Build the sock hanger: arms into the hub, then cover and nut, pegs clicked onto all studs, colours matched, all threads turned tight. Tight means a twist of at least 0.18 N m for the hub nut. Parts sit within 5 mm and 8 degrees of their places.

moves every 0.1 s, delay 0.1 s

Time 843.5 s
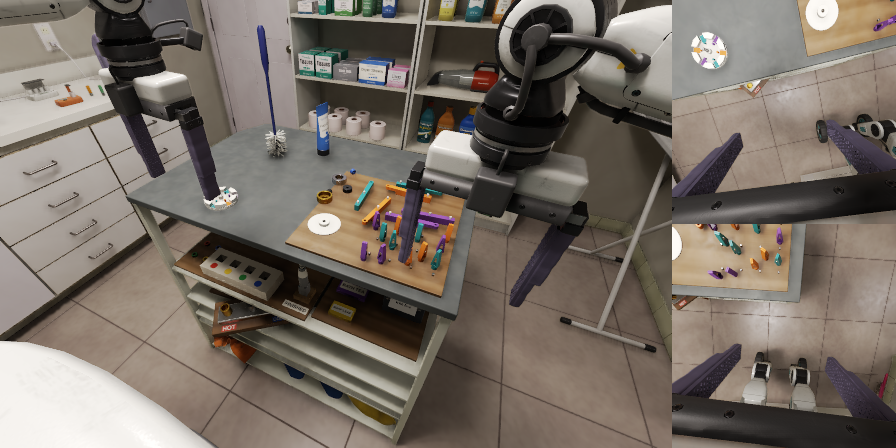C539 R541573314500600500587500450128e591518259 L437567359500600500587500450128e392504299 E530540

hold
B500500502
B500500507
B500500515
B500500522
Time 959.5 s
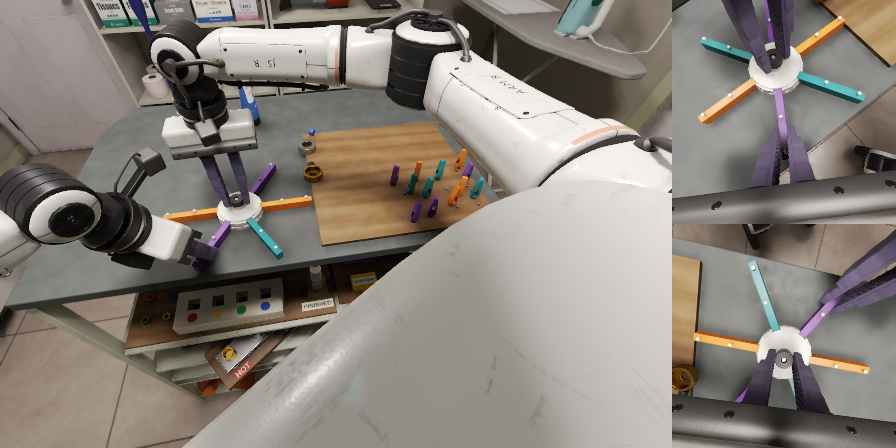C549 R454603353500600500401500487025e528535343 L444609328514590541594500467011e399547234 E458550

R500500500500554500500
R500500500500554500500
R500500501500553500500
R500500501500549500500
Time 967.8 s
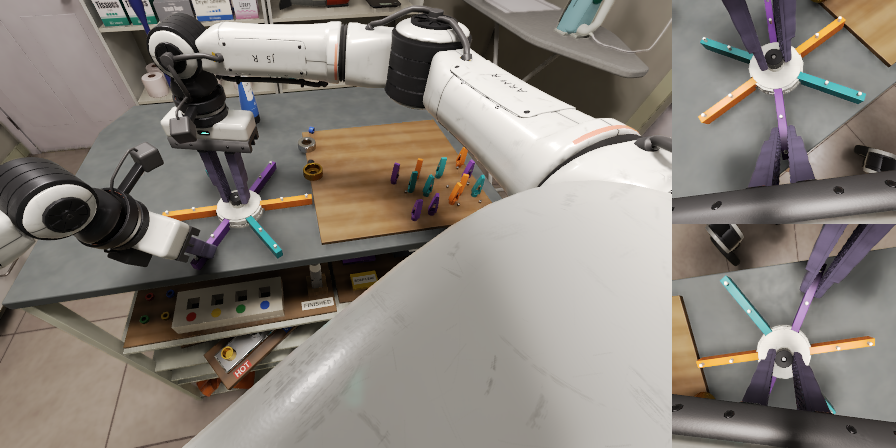C549 R454601354500600500402500520025e528535343 L444608328514590541594500467011e399547234 E458550

R499500499500540500500
R499500500500535500500
R499500500500522501500
hold
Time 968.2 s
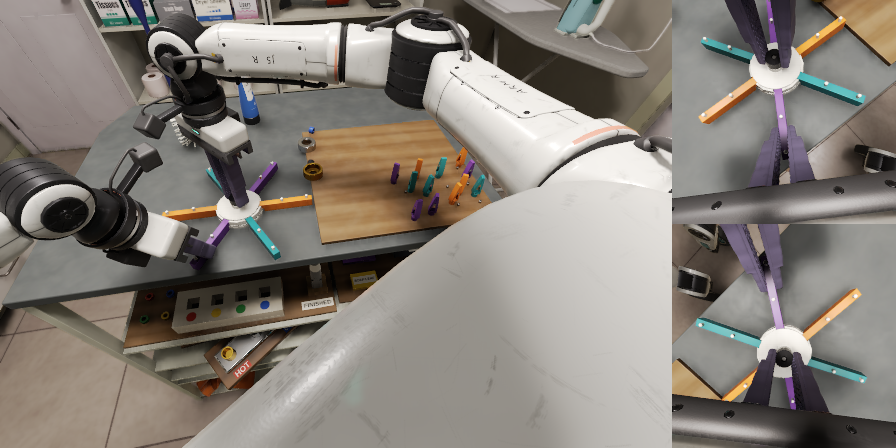C549 R454601353501600500426501567024e528535343 L444608328515590541594500466011e399547234 E458550

R498500500500505500500
R498500500500504500500
hold
L502501500500499500521
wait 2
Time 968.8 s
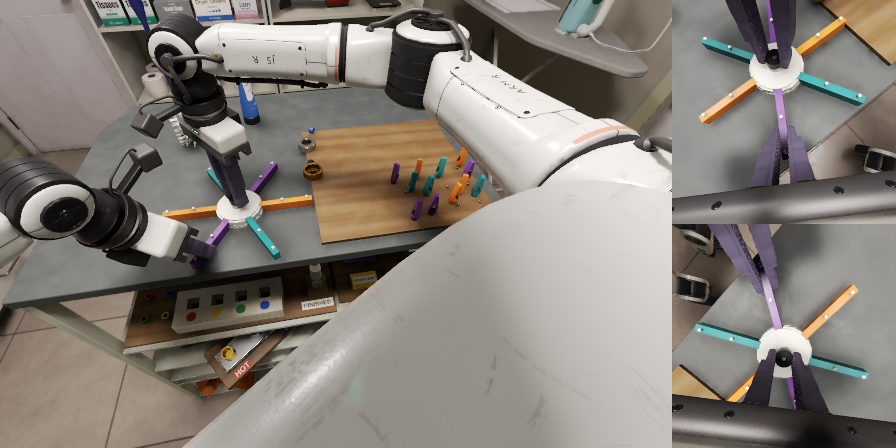C549 R454601353501600500427501569024e528535343 L444608328515590541594500466011e399547234 E458550

hold
hold
hold
hold
R500500500500497501500
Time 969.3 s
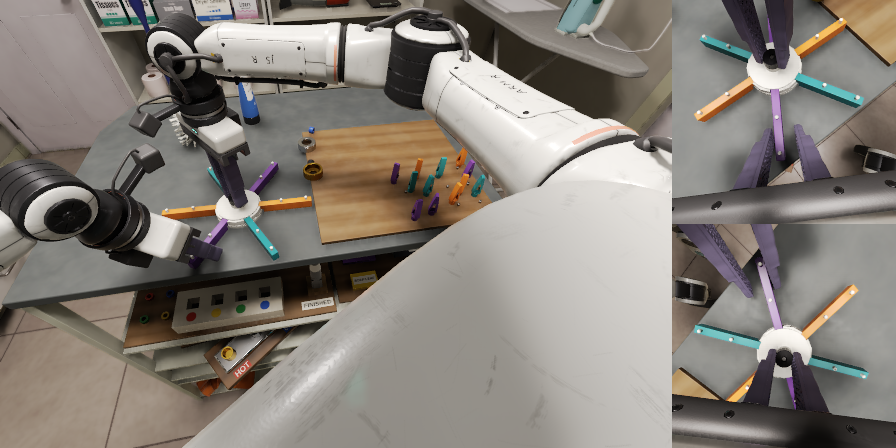C549 R454601353501600500429500571024e528535343 L445608327514590541594500467032e399547234 E458550

R500500500500495501515 L500499500500499500508
hold
R500501500500499500500
hold
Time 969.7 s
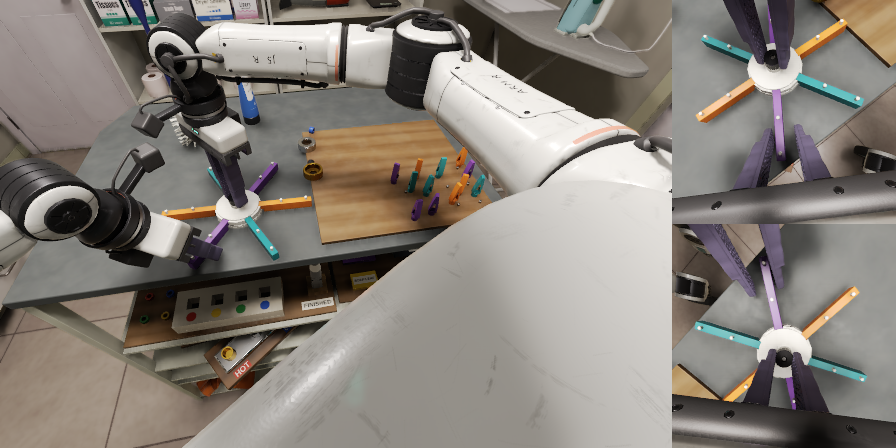C549 R454601353500600500426500568024e528535343 L445608327514590541595500467032e399547234 E458550

hold
hold
R500498500 L499499500
R500493500 L499491500
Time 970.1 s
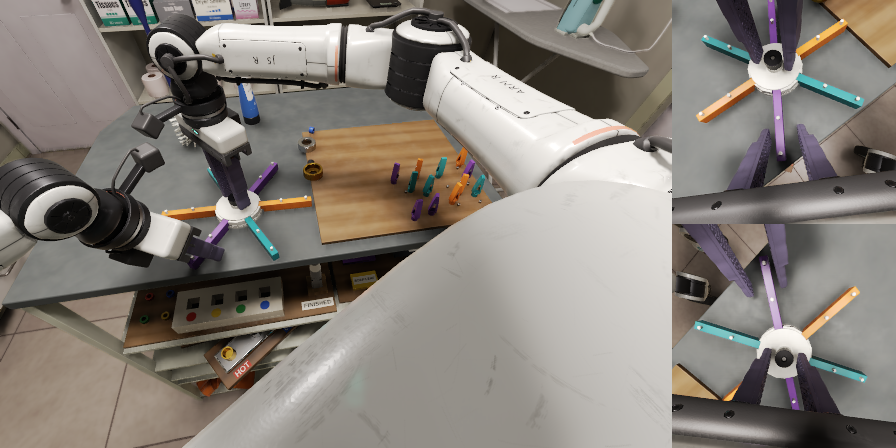C549 R454602353500600500426500567039e528535343 L445608327514590541595500467040e399547234 E458550

R500486500 L499481498
R500478500 L497473488498500500500
R500473500 L492469477496500501500
R500476500 L487473465494500502500
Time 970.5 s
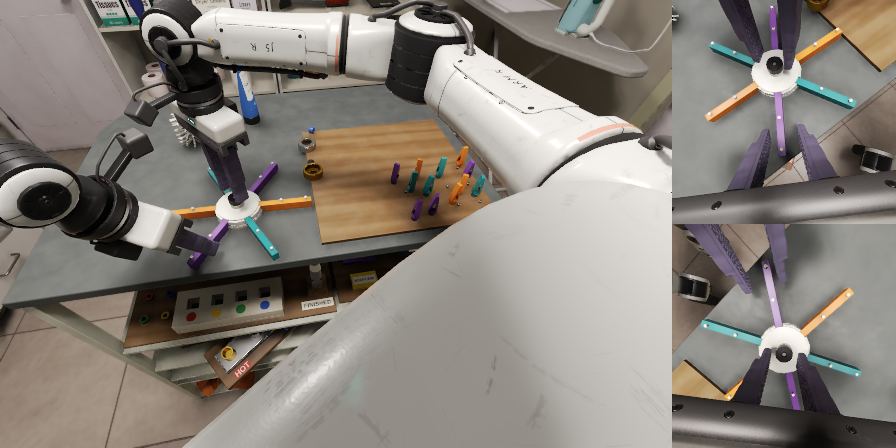C549 R454596353500600500426500567039e528532343 L444600325514591540595500467040e398543233 E458550

R500484500 L485479457492500502500
R500492500 L485482454492501503500e486482477
L485482454491501503500e487482476
R500500500 L484482453491500502500e488485476
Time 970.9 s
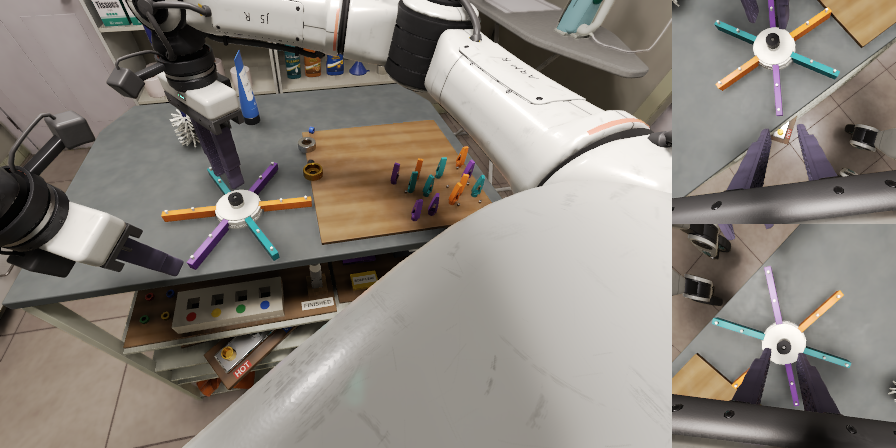C549 R454588353500600500426500567039e528529343 L438590308510594531594500467040e392536223 E458550

L484482453491500502500e490486475
L484482453491500503500e491486475
L484481454491500503500
L485482453491500503500
